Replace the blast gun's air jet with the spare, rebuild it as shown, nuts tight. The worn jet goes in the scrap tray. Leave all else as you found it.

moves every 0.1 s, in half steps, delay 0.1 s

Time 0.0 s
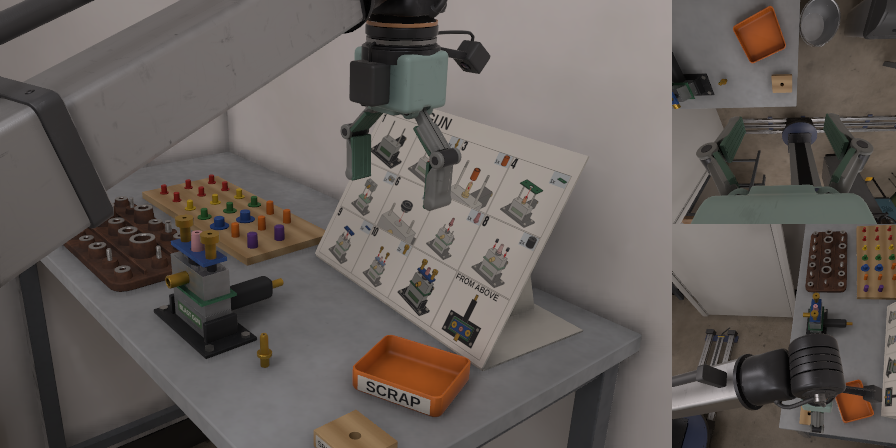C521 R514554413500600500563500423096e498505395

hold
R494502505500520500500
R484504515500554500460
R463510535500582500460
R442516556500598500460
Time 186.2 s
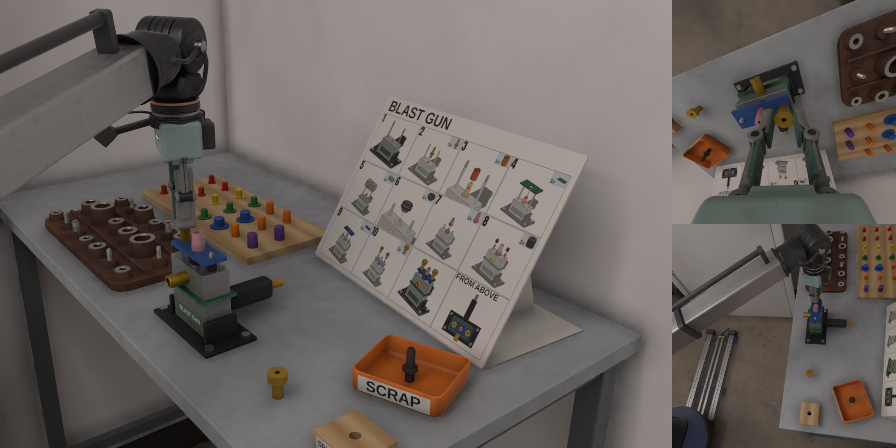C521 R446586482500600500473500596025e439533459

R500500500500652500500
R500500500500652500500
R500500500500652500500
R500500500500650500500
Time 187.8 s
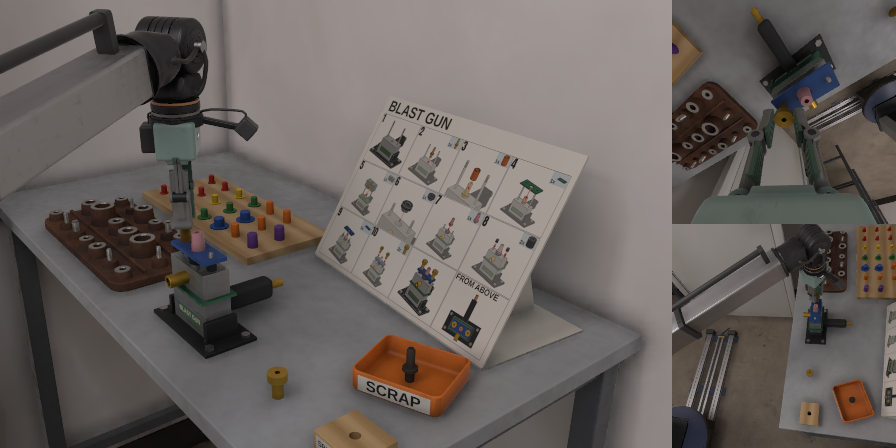C521 R447587482500600500501500400025e439533459

R497500500500574500500
R500500500500556500500
R501500498502534501500
hold
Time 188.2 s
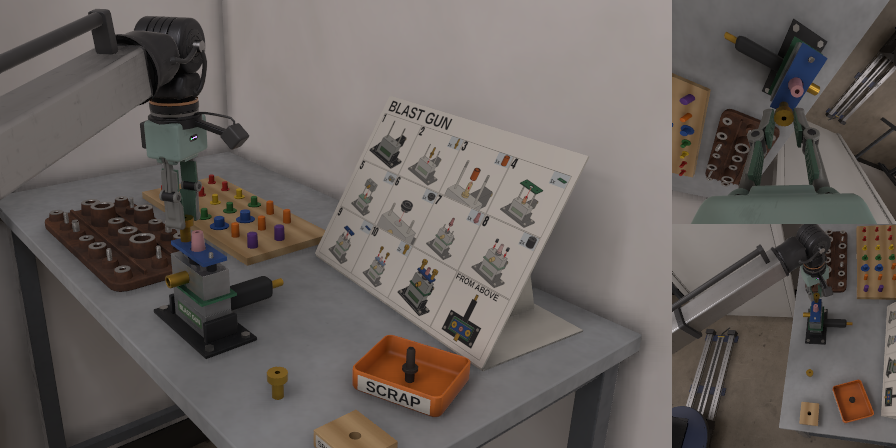C521 R446587482500600500461500408025e439533459

R501500498500508500500
hold
hold
hold
R501500498500542500500
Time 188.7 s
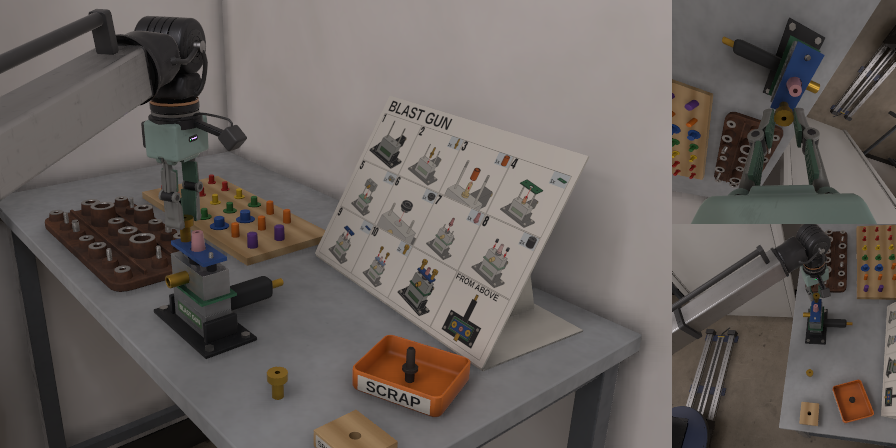C521 R446587482500600500457500410024e439533459

R501500498500574500514
R501500498500572500500
R501500498500544500500
hold
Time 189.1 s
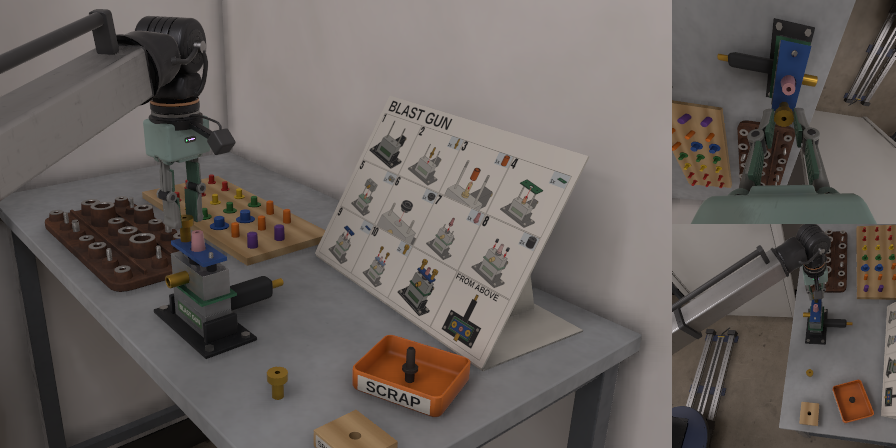C521 R446587482500600500433500426025e439533459

hold
hold
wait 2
R500486500500498500500
R500472500500490500500
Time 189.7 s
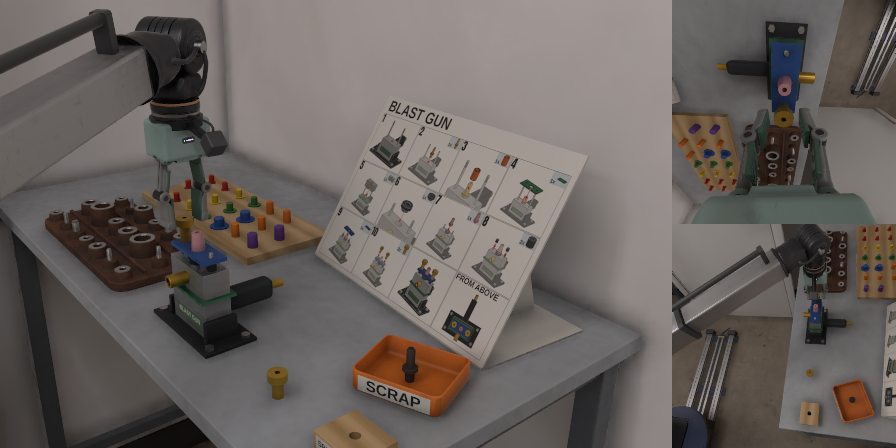C521 R446587482500600500428500431039e439533459

R504456495500458500500
R510452487500422500500
R523468470500394500500
R537492448500384500500
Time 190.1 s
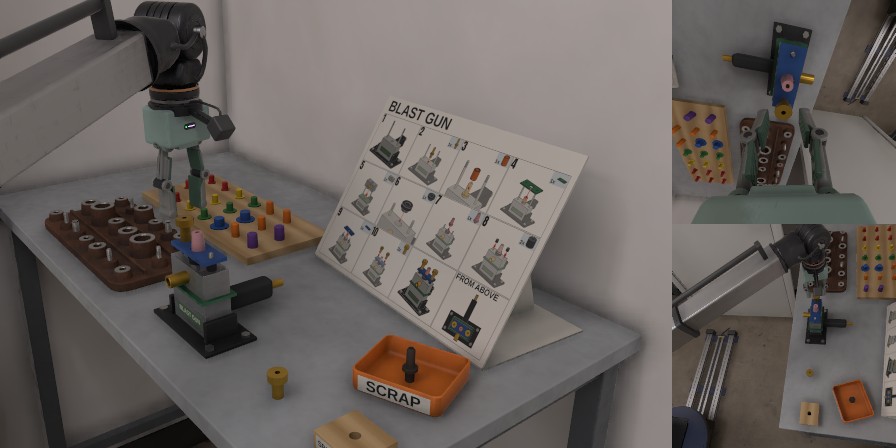C521 R447581482500600500442500418039e439528458

R555524424500382500500
R570544405500382500500
R579558392500382500500
R584562386498380499500
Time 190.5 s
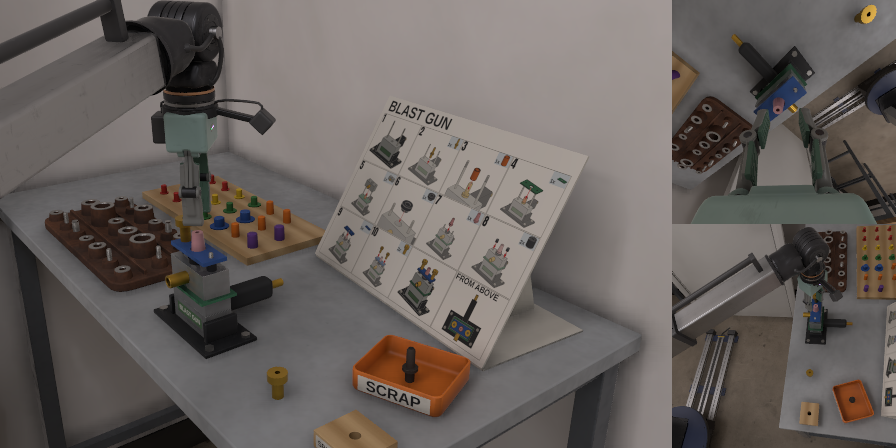C521 R455582471500600500506500400039e446530448

R584562386498380499500
R583564387500380500500
R582568389500382500500
R578572394500382500500
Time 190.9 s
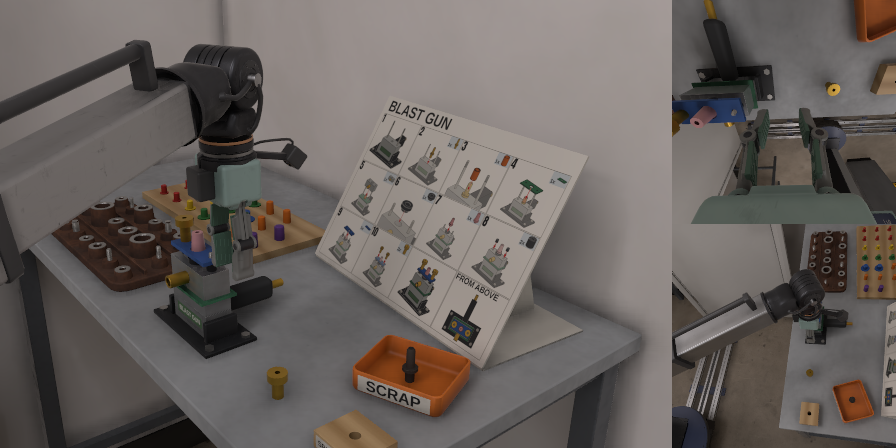C521 R469593452500600500568500427039e458539429

R565572411501380498500
R549570432500386497500
R529560462498416499500
R513548482498452499500
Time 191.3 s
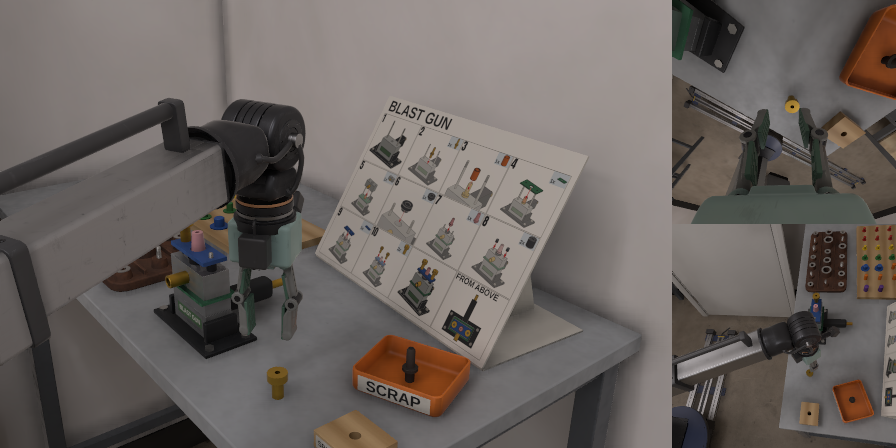C521 R480605436500600501599500486039e468550414

R504532495
R501518498500494500500
hold
hold
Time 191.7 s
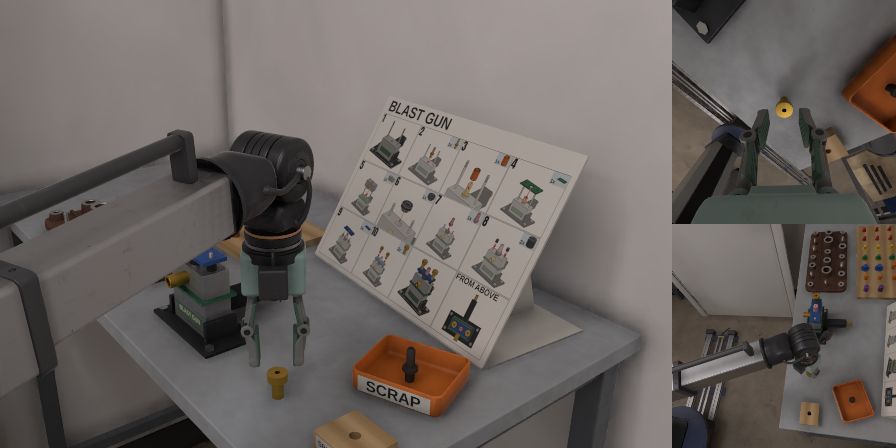C521 R482611434500600500600500507039e469556412

hold
hold
R500506500
R499514502
R499526502
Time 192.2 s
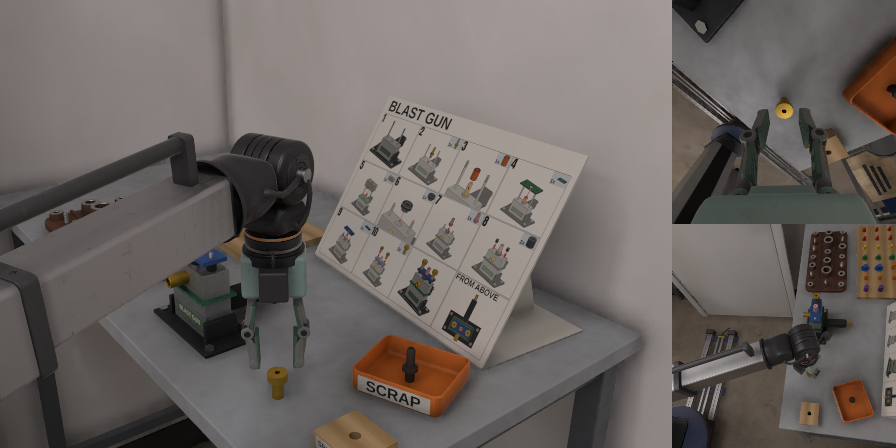C521 R482612434500600500600500508039e469556412

R500532500
R500530500
R500520500
R500512500
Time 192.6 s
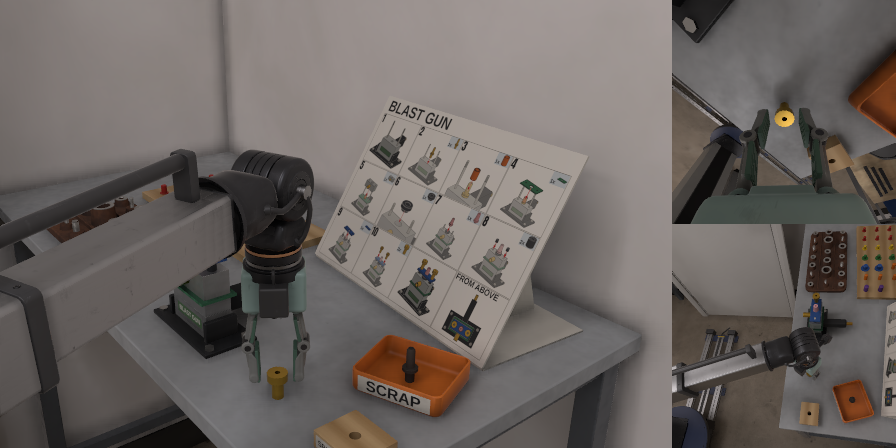C521 R482617434500600500600500508039e469560412

hold
hold
R500500500500500500462
hold
hold
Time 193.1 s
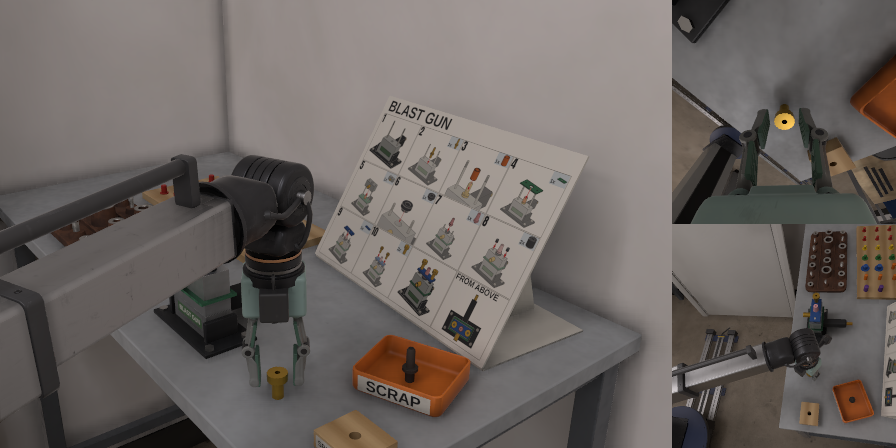C521 R482618434500600500600500508039e469562412

hold
hold
hold
hold
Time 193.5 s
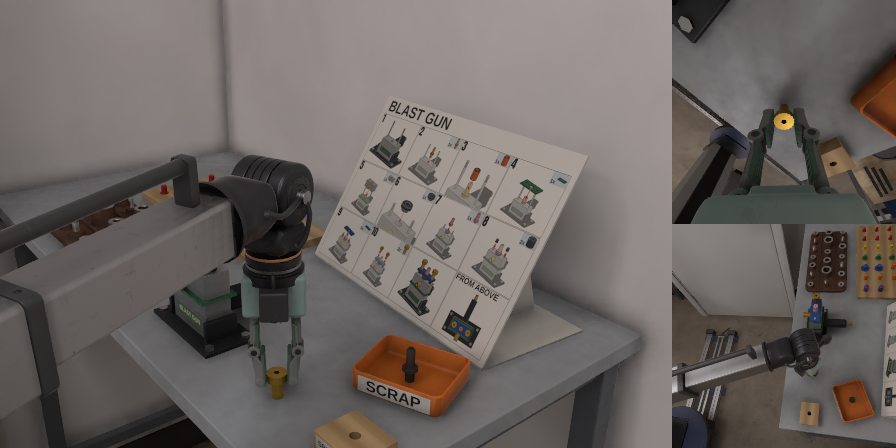C521 R482618434500600500600500508025e469562412

hold
R500484500500490500500
R498466503500476500500
R488440519500440500500
R475422536500408500500
R460410555500382500500
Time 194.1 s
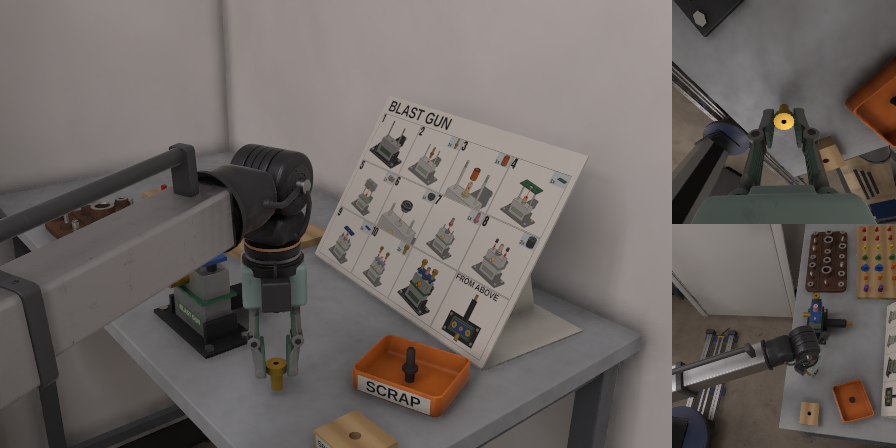C521 R482613434500600500598500520025e469558413

R451408568500374500500
R445408576500372500500
R443414582500370500500
R442416584500370500500
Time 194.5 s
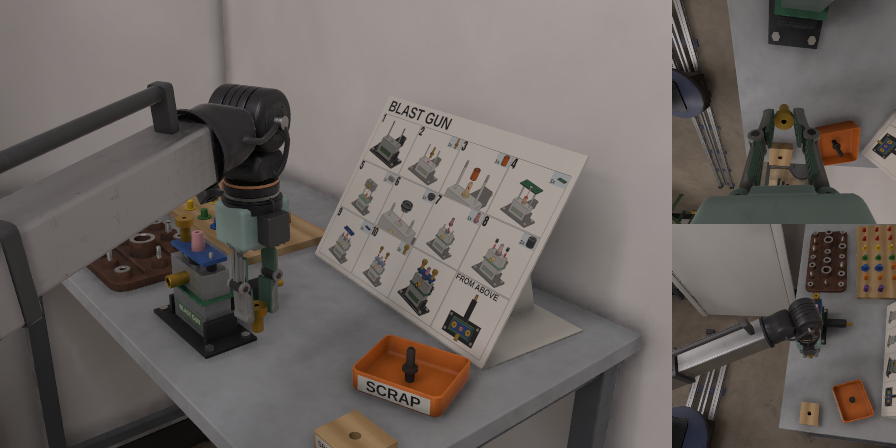C521 R474598445500600500562500578025e463544423

R442418584500370500500
R440422582500370500500
R442434579500370500500
R453460565500370500500
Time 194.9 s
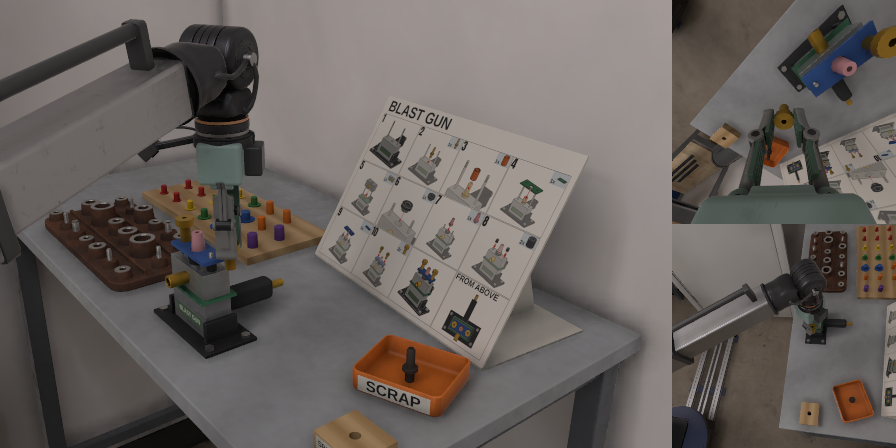C521 R465584459500600500492500600025e454532436

R467488547500376500500
R482516527500400500500
R492532511502430501500
R498530503502462501500
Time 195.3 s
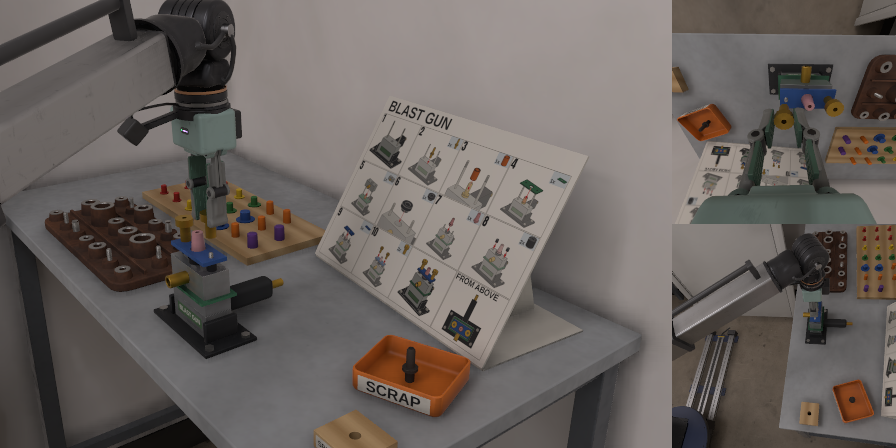C521 R458580468501600500429501570025e449528445

R500520500
hold
hold
hold
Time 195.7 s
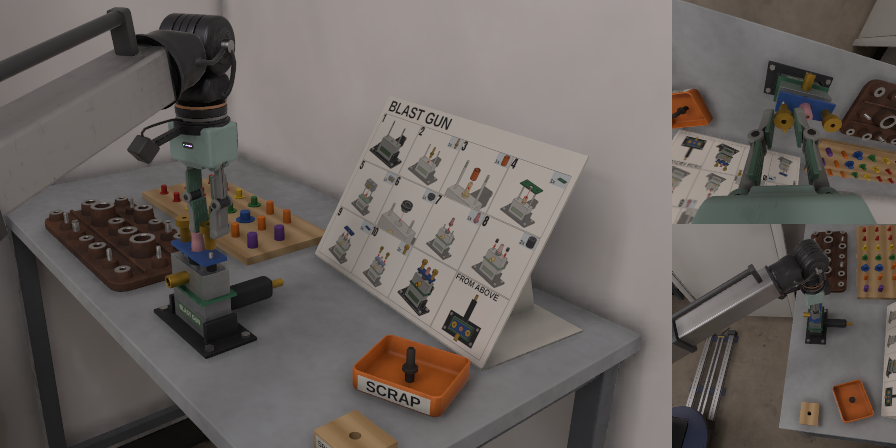C521 R458584468500600500418500557025e449532445

R501504498
R501508498
R501512498
R500512500
hold
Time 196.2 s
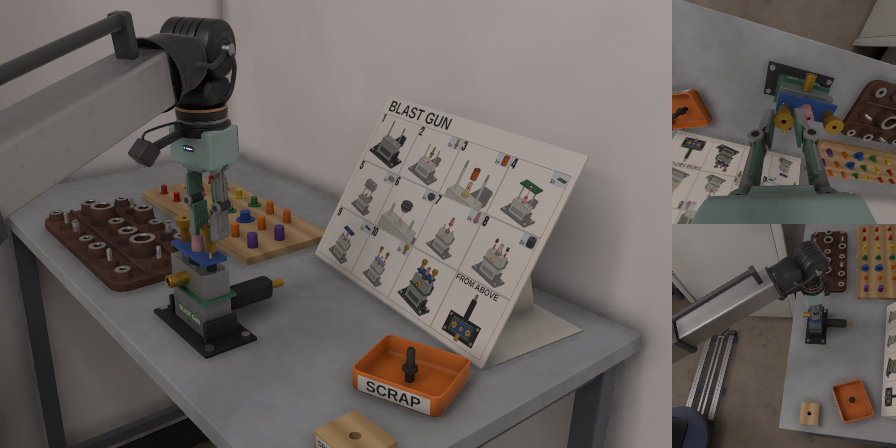C521 R458585468500600501418500557025e449533445

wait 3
R500502500
hold
hold
R500502500500548500500
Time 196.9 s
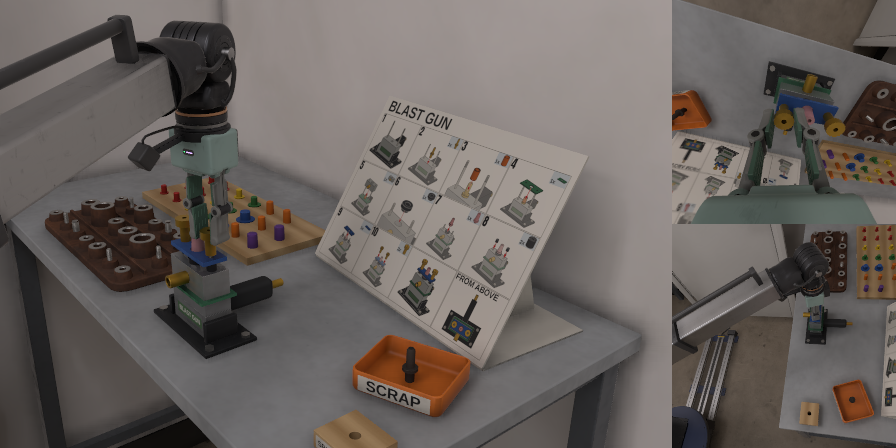C521 R458586468500600500418500558025e449533445

R500502500500598500500
R500502500500638500500
R500502500500650500500
R500502500500654500500
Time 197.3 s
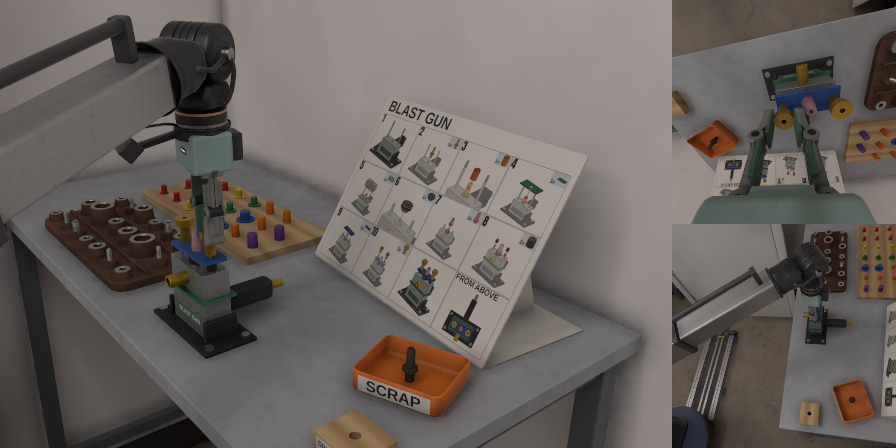C521 R458586468500600500459500591025e449533445

R500502500500656500500
R500502500500656500500
R500502500500654500500
R500502500500654500500
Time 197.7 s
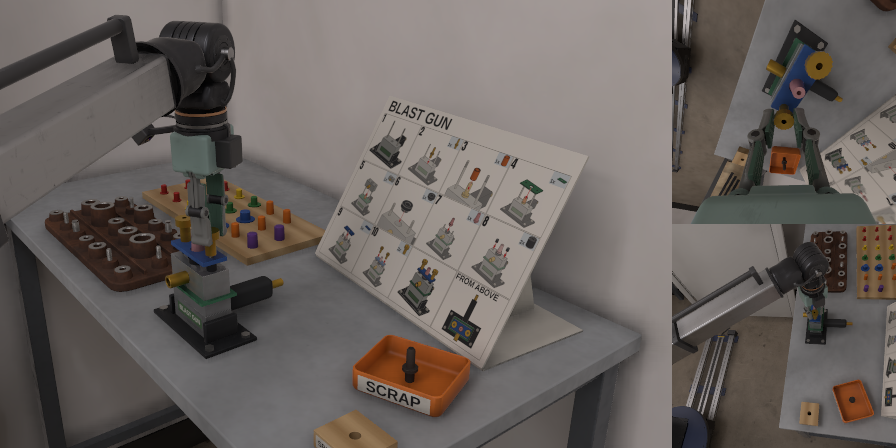C521 R458586468500600500545500589025e448533445

R500502500500654500500
R500502500500654500500
R500502500500654500500
R498502499500654500500
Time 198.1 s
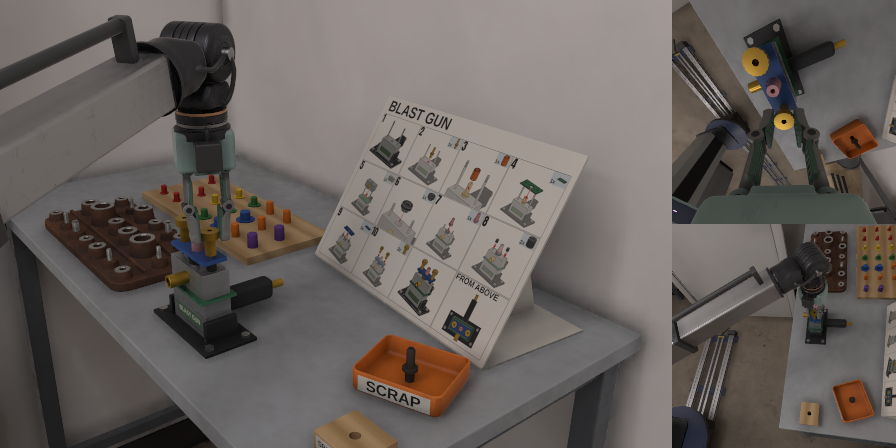C521 R458586468500600500598500521025e449533445

R498502499500656500500
R498502499500656500500
R498502499500656500500
R498502499500654500500
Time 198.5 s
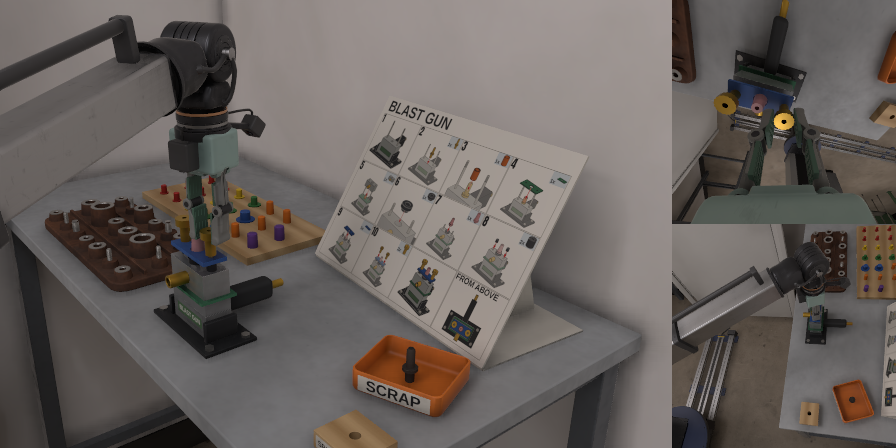C521 R458586468500600500578500437024e449533445

R498502499501654498500
R500502500501654498500
R500502500500654500500
R500502500502654501500
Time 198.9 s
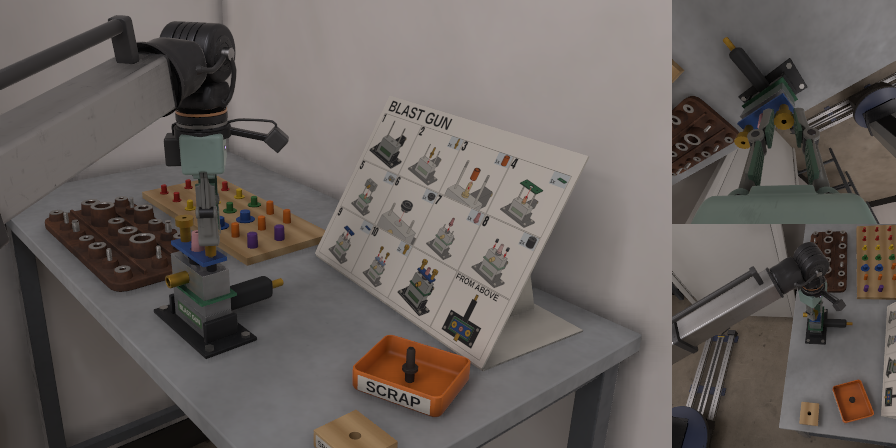C521 R458586468500600500500500400024e449534445

R500502500502654501500
R500502500500654500500
R500502500500656500500
R500502500500656500500
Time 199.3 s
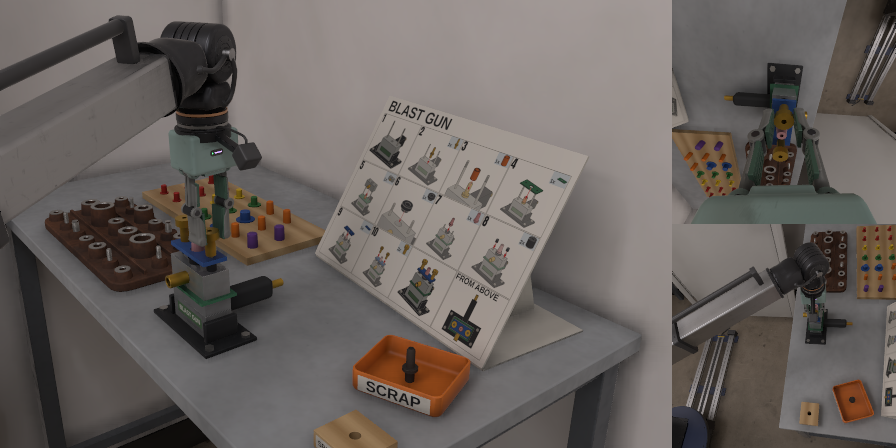C521 R458587468500600500422500437024e449534445

R500502500500648500500
R500502500500604500500
R500502500500556500500
hold
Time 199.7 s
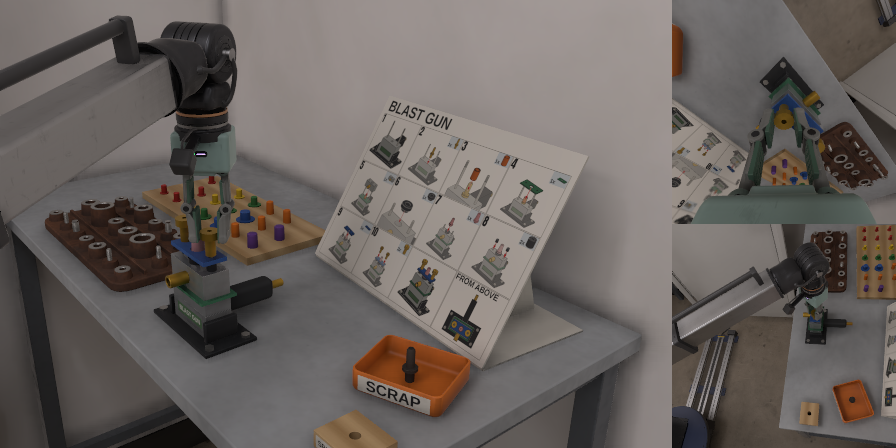C521 R458587468500600500400500508024e449534445

hold
hold
R500502500500500500500
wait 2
R500504500500500500510
hold
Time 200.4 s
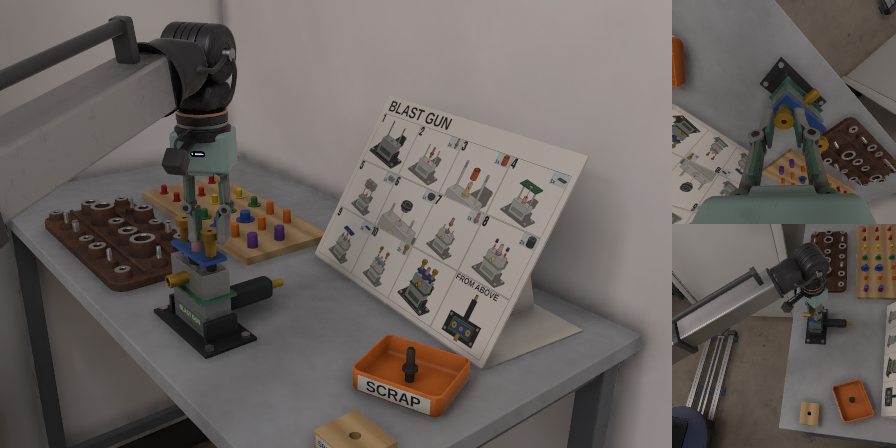C521 R458587468500600500401500513024e449534445

hold
hold
R500496500500472500500
R500490500500424500500
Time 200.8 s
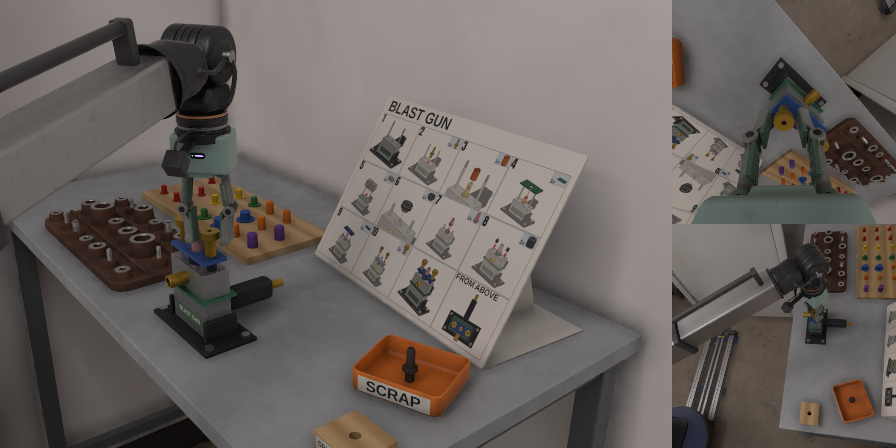C521 R458587468500600500401500513035e449534445

R500488500500380500500
R500490500500356500500
R500496500500348500500
R500498500500346500500
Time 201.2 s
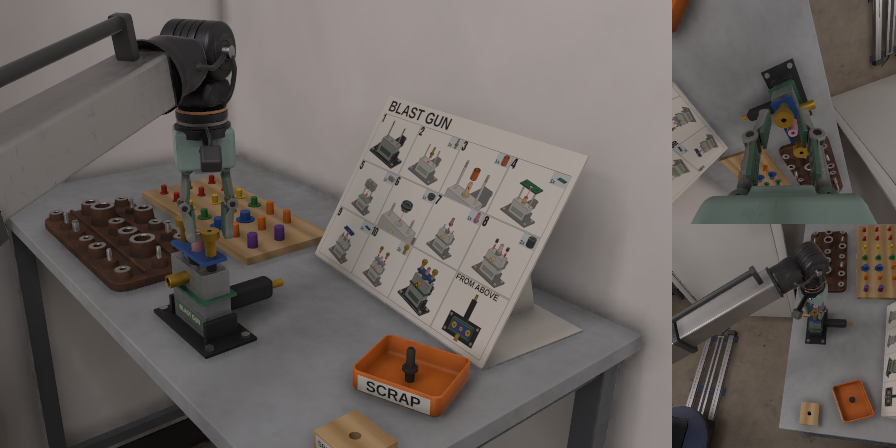C521 R458586468500600500409500459035e449533445

R500500500500346500500
R500500500500346500500
R500500500500346500500
R500500500500346500500
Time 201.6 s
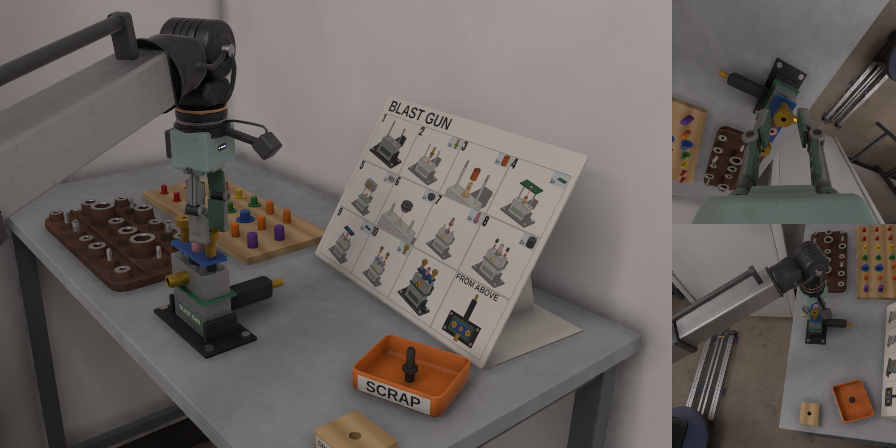C521 R458585468500600500474500403035e449533445

R500500500500346500500
R500500500500346500500
R500500500500346500500
R500500500500346500500
